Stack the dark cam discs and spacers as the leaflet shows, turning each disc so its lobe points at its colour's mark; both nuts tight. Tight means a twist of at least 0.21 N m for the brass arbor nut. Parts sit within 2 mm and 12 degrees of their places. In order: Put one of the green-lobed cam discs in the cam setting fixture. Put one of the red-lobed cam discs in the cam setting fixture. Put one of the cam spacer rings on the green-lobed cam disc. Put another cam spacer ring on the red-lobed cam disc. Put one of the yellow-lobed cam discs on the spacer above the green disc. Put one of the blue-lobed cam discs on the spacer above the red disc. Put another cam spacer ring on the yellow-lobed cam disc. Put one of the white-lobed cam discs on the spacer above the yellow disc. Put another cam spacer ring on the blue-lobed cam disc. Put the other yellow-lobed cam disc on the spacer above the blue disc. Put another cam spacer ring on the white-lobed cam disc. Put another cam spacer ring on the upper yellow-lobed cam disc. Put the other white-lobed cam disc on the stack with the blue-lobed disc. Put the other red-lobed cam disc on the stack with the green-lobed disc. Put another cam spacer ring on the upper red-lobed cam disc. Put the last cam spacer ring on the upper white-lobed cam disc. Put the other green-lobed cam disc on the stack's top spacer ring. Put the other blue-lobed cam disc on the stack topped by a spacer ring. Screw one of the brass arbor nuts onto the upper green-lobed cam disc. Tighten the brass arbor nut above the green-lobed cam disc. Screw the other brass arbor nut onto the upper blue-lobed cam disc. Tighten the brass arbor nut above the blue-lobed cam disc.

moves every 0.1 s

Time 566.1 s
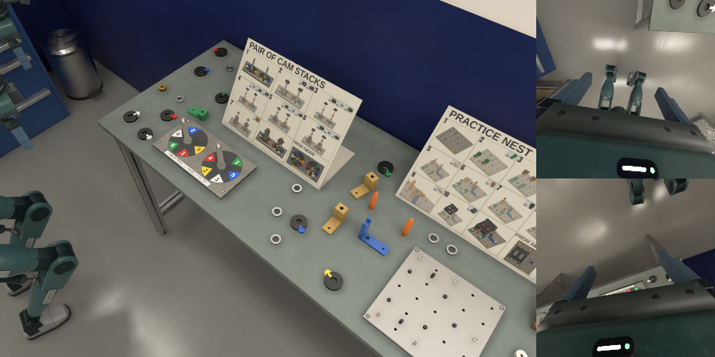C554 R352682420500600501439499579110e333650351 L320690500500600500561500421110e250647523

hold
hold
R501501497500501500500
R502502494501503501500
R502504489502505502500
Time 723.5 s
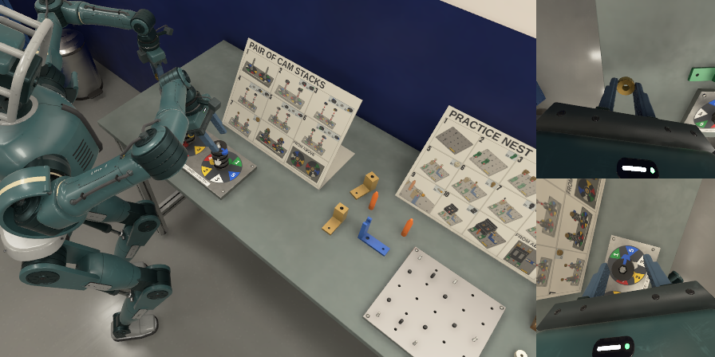C554 R468718443543589489475500403060e449652376 L403740540501600501563500422028e329686552

R518491446 L514458469500478500500e523479502
R521500438 L519465460500472500500e532474501
R522507436e493508439 L523474452499468500500e540472499
R521508438e490510442 L526482447499464500500e546470495
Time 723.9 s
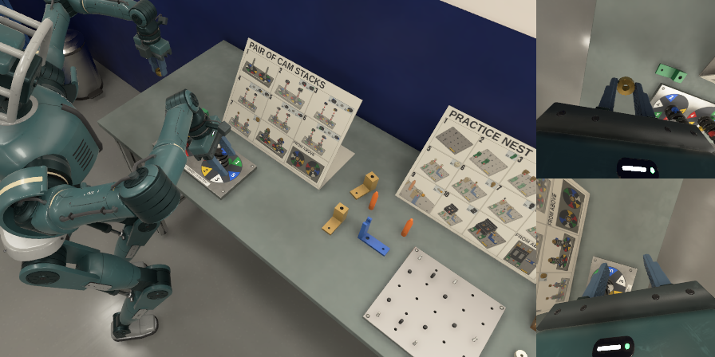C554 R477717418543590489475501403060e448653351 L411725524501600501587500451028e341675552

R517508448e489511452 L527489444499463500500e550470491
R512505462 L527495443499463499500e552473486
R507502478 L527498443499465499500e552474481
R503501491 L527501442499469499500e554476475
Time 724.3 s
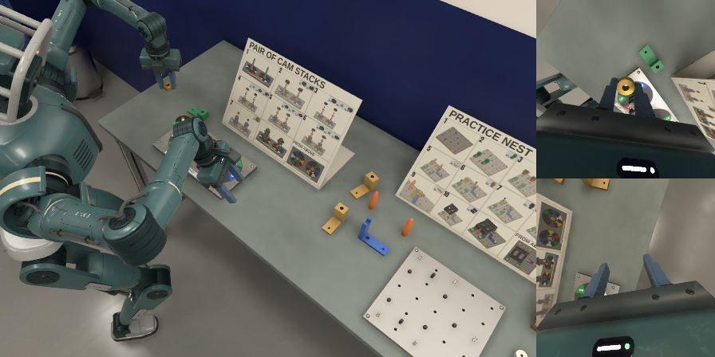C554 R482720401543590489475501403060e444656335 L422722501500600501600500501028e363663547

R501501498 L527503444499474499500e552480471
L525503448499481499500e548485469
L521503457499488499500e538490473
L516501469
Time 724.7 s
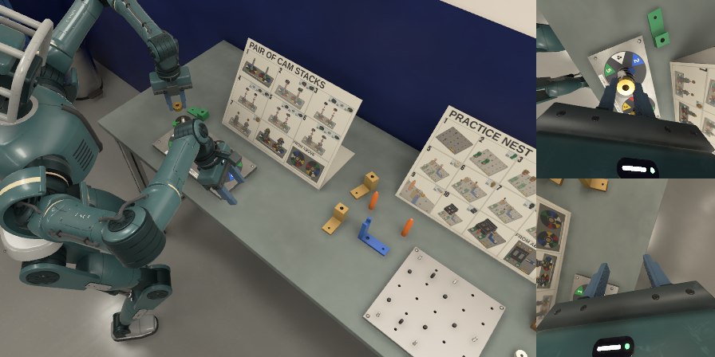C554 R482720401543590489475500403060e444657335 L432723480500600501596499529028e383656535

L509501482499498500500
hold
L501500499
L501500500
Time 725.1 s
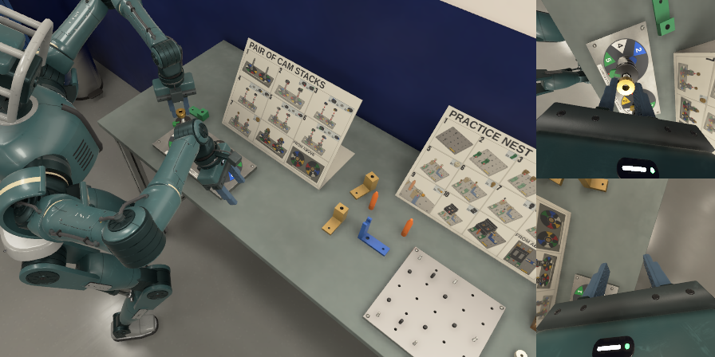C554 R482720401543590489475500403060e444657335 L434723475500600500595500531028e387656532

hold
hold
hold
hold
L500504501
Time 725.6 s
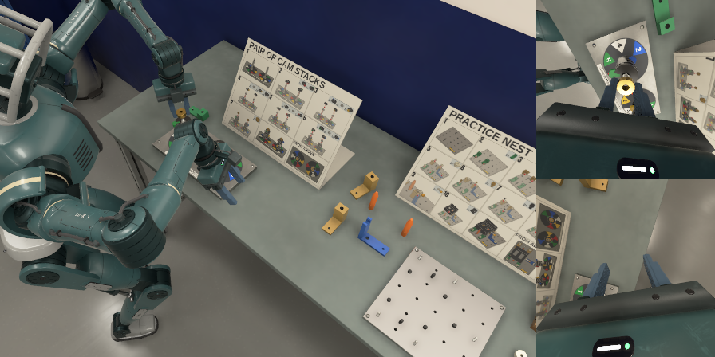C554 R482720401543590489475500403060e444657335 L435723475501600500595499531028e387656532

L500509501
L500510501
L500508500
L500507500
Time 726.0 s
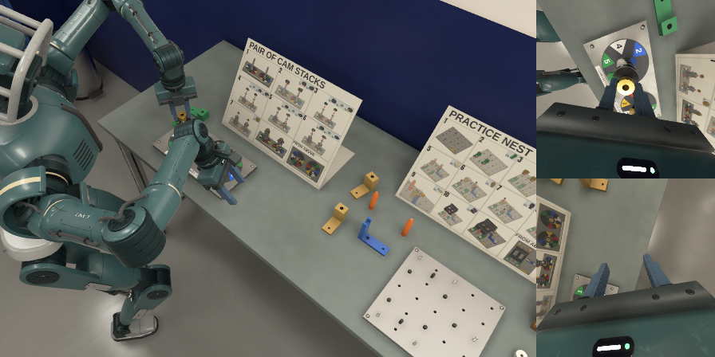C554 R482720401543590489475500403060e444657335 L435727475500600500595500531028e388657532

L500506500
L500504500
hold
hold
L500501500500515500500
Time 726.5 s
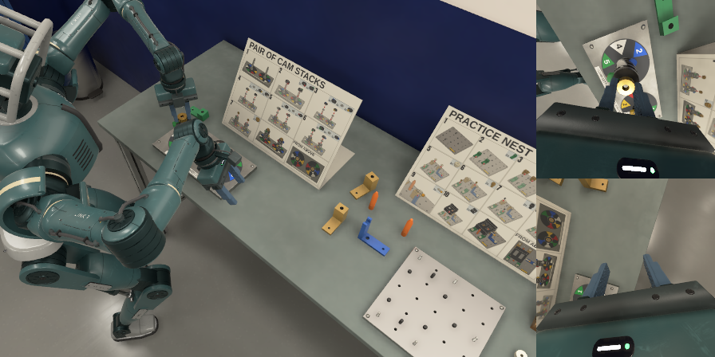C554 R482720401543590489475500403060e444657335 L435728475500600500595500531028e388658532

L500501500500531500500
L500502500500546500500e501507503
L500502500500555500500
L500502500500560500500
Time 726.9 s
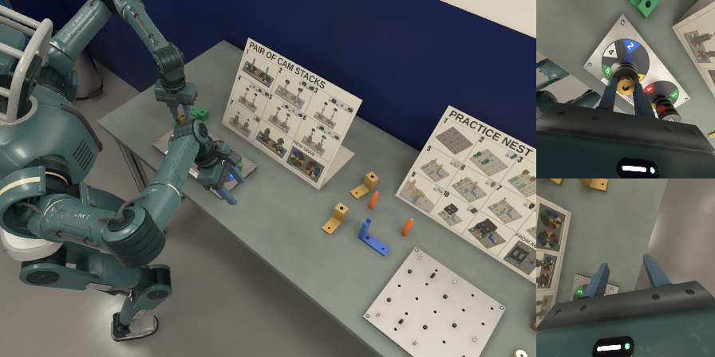C554 R482720401543590489475500403060e444657335 L434728475501600500596499472028e388661533

L500502500500561500500e501509503
L500501500500561500500
L500501500500561500500
L501501500500562500500e502508502
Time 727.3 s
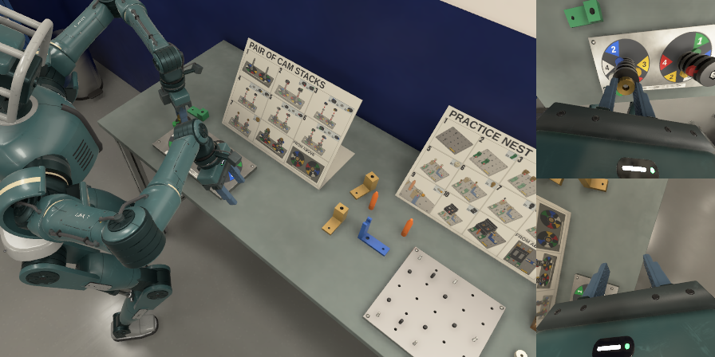C554 R482720401543590489475500403060e444657335 L434728475501600500541499409028e389665535

L501501500500562500500
L501501500501561500500
L501501500501561500500e502508501
L501501500500561500500
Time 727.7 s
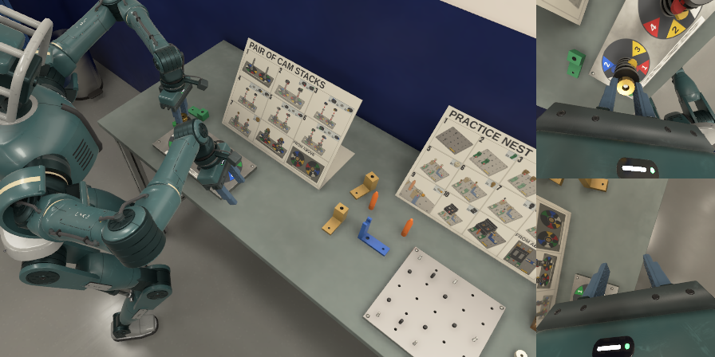C554 R482720401543590489475500403060e444657335 L434728476500600500456500410028e389668535

L501501500500562500500e501506501
L501501499500562500500
L501501499500561500500
L501501499500560500500e502506500
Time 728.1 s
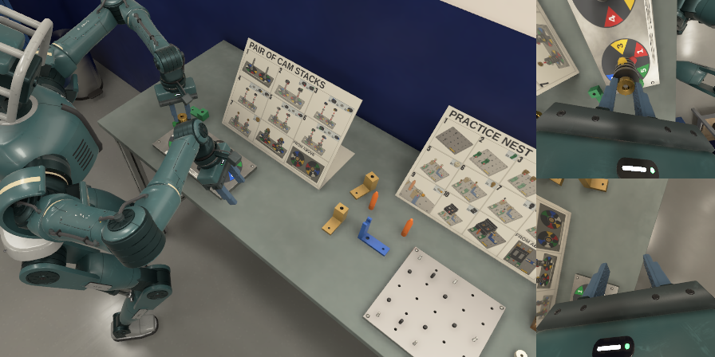C554 R482720401543590489475500403060e444657335 L434728476500600500403500476028e390671536

L501501499500561500500
L500501499500561500500
L500501499500561500500e502507500
L500501499500561500500
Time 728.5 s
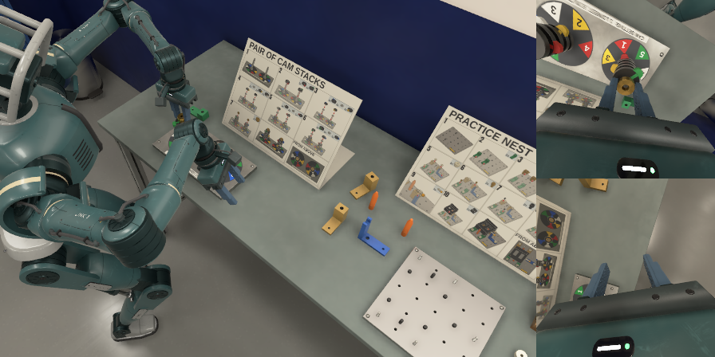C554 R482720401543590489475500403060e444657335 L435728476500600500419500559028e390674536

L500501499500561500500e501504500
L500501499500561500500
L500501499500561500500
L500501499501561500500e501505501
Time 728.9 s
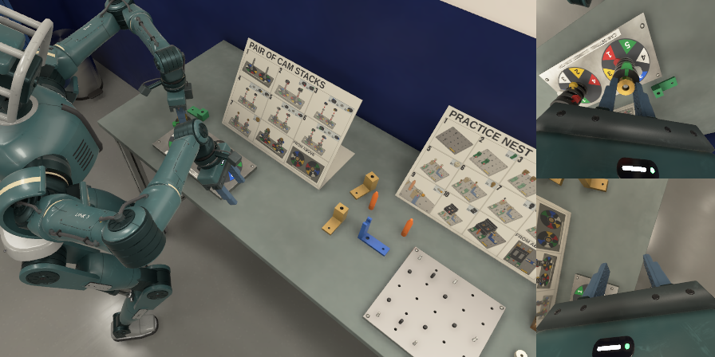C554 R482720401543590489475500403060e444657335 L435728476500600500494500600028e391676536

L500501499500559500500
L500501500500551500500
L500501500500540500500e500501500
L500501500500523500500
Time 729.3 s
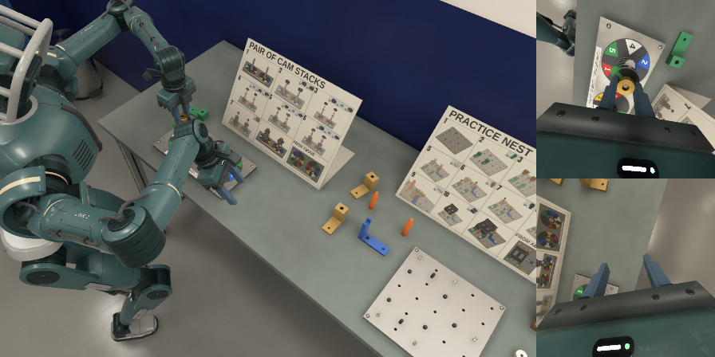C554 R482720401543590489475500403060e444657335 L435728475500600500562500578028e391677536

hold
L500501500500501500500
hold
L500501500500498500511
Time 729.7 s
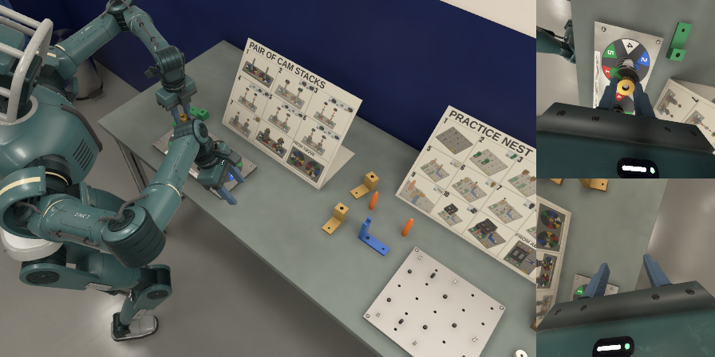C554 R482720401543590489475500403060e444657335 L435728475500600500568500573028e391677536

L500501500500486500500
L500501500500472500500
L500500500500458500500
L500500500500449500500
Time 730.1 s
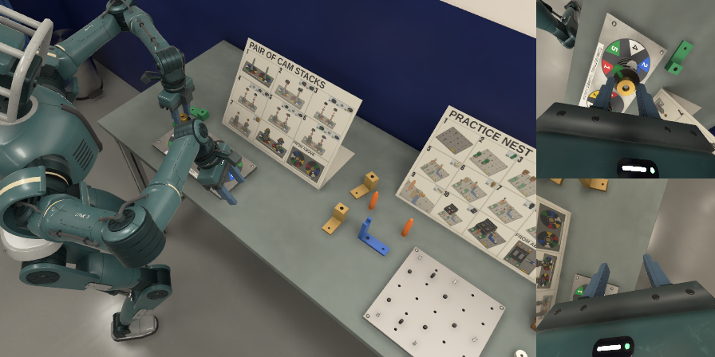C554 R482720401543590489475500403060e444657335 L435729475500600500538500593039e391677536

L500500500500444500500e499495500
L500500500500443500500
L500500500500443500500e499492499
L500500500500443500500
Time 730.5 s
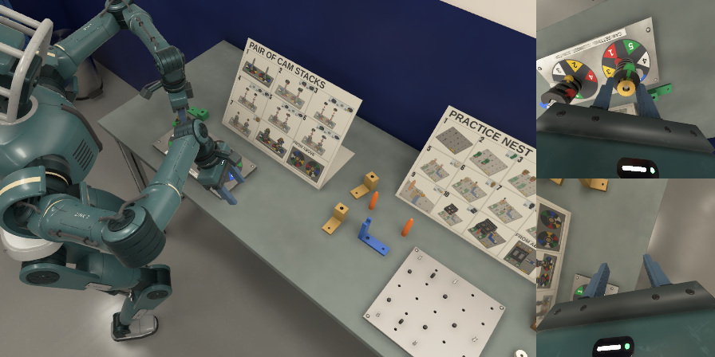C554 R482720401543590489475500403060e444657335 L435729475500600500459501591039e391675536

L500500500500443500500
L500499500500444500500
L500499500500444500500e499492499
L500500500500443500500
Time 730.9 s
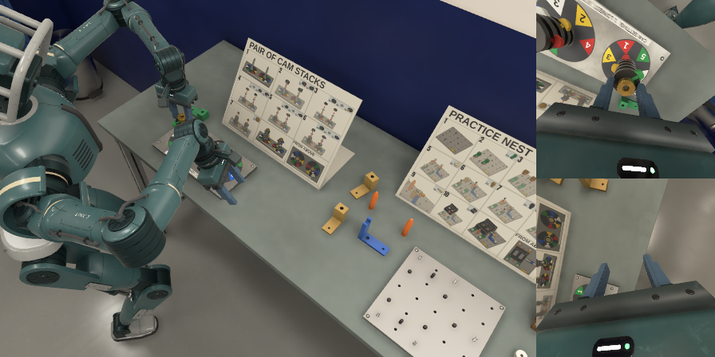C554 R482720401543590489475500403060e444657335 L435728475500600500405501533039e390673536

L500500500500443500500
L500500500500443500500e499494499
L500500500500443500500
L500500500500443500500
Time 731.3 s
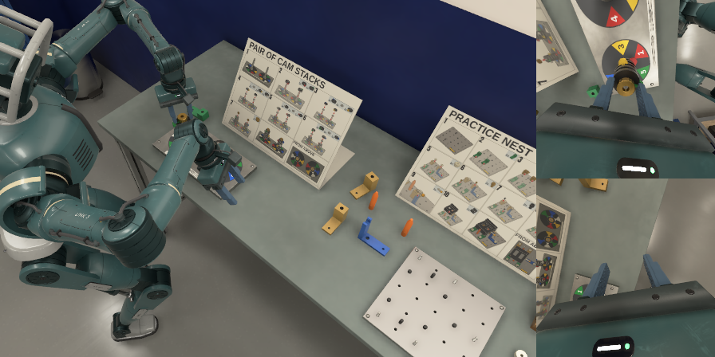C554 R482720401543590489475500403060e444657335 L435728475501600500412501453039e390670536

L500500500500443500500e498491499
L500500500500444500500
L500499500500444500500
L500500500499443500500
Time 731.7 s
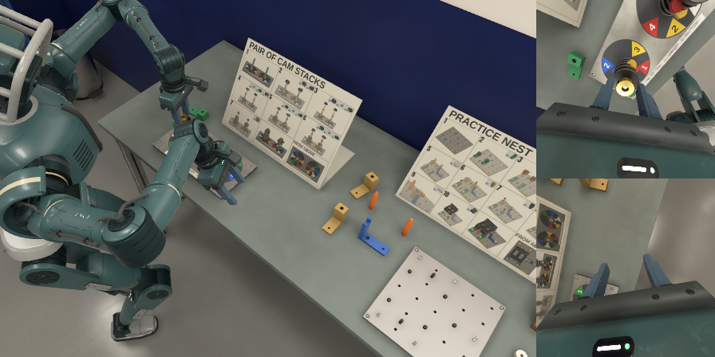C554 R482720401543590489475500403060e444657335 L435728475500600500474500404039e390667535

L500500500499443499500e497491499
L500500500500443500500
L500500500500443500500
L500500500500443500500
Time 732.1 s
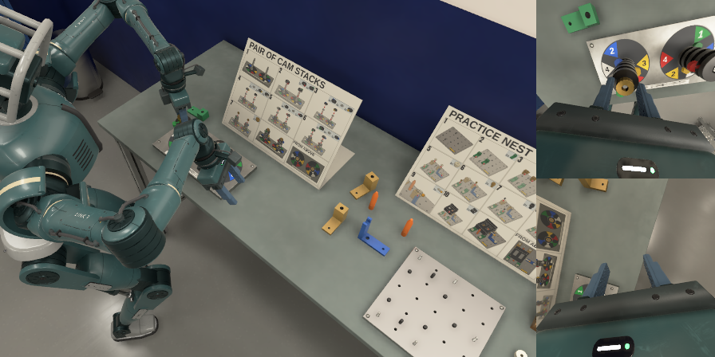C554 R482720401543590489475500403060e444657335 L435728475501600500553500415039e389664534

L499500501500443500500e498491498
L499500500500443500500
L500499500500443499500
L500500500500445500500e498490497
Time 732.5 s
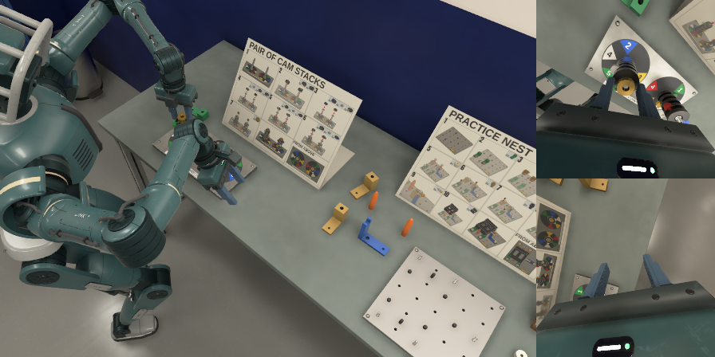C554 R482720401543590489475500403060e444657335 L434728476500600500598500481039e388661533

L500500500499453500500
L500500499499463500480
L500500500500479500500
L500500500500492500500
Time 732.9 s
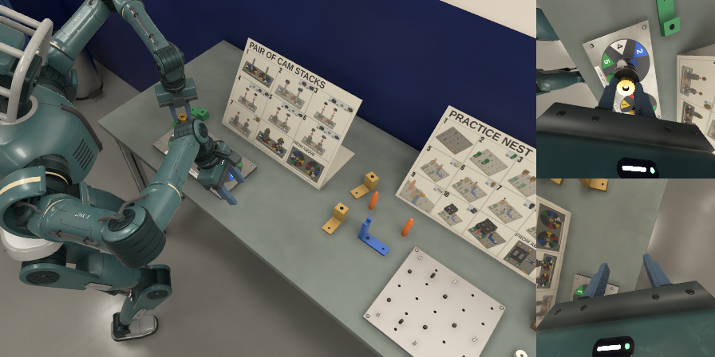C554 R482720401543590489475500403060e444657335 L435728475500600500594500534029e388658532

L500500500
hold
hold
L500500500500514500500
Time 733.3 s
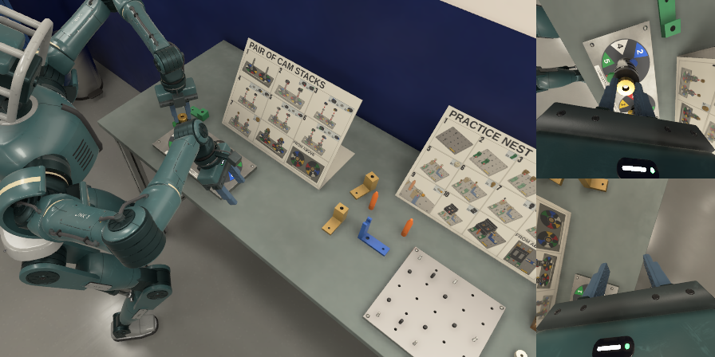C554 R482720401543590489475500403060e444657335 L435728475500600500594500533028e388658532

L500500500500529500500
L500500500500543500500e501505502
L500500500500552500500
L500500500500556500500
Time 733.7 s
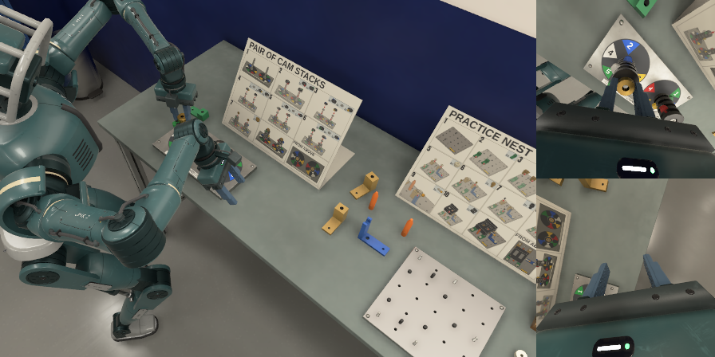C554 R482720401543590489475500403060e444656335 L434728475500600500595500470028e388661533

L500500500500556500500e501508502
L500500500500557500500
L501500500500557500500
L501500500500557500500e502507502
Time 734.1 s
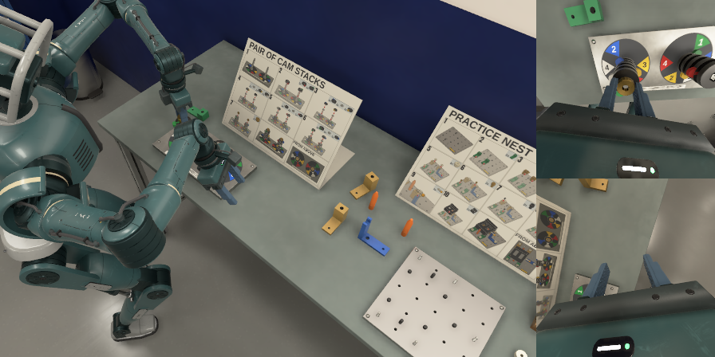C554 R482720401543590489475500403060e444657335 L434728476500600500543500410028e389665534

L501500500500557500500
L500500500500557499500
L500500500500557500500e501506501
L500500500501557500500
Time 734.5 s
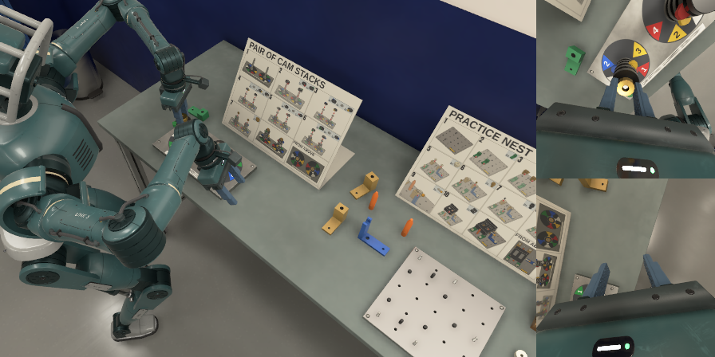C554 R482720401543590489475500403060e444657335 L435728476500600500464500407027e389668535

L500500500500557500500
L500500500500557500500e501506501
L500500500501557500490
L500500500501557500500
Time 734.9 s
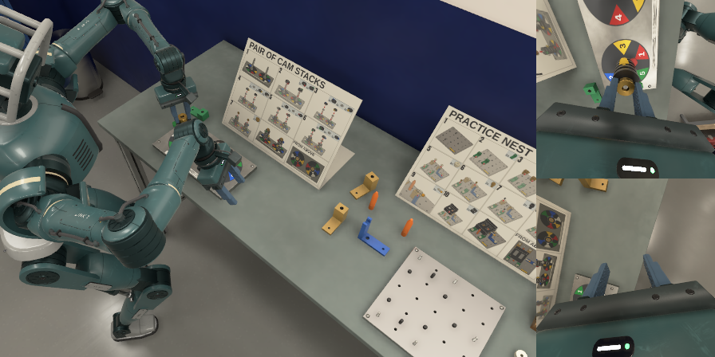C554 R482720401543590489475500403060e444657335 L435729475500600500407500463027e390670536

L500500500500557500500e501504500
L500500500500557500500
L500500500500557500500
L500500500500557500500
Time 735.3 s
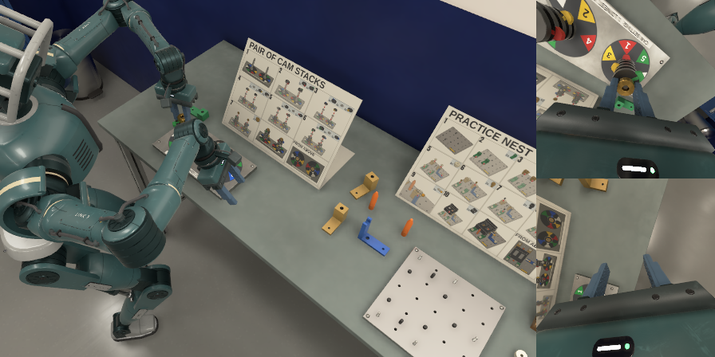C554 R482720401543590489475500403060e444657335 L434729475500600500410500543027e390673536

L500500500500557499500e501505500
L501500500500557500500
L501500500500557500500
L501500500500557499500e500502500
